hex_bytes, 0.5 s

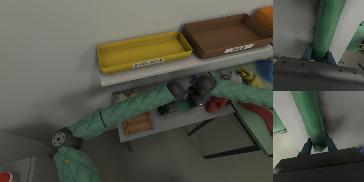R 305 714 342, 0 100 0, -22 0 98, 43. L 159 716 312, -1 100 0, 22 0 -98, 38. Base. Camera 748, -2 85 52, 100 3 0

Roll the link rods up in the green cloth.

8047FD7EA7F77F4800A808058017E7800800800A9F800800800
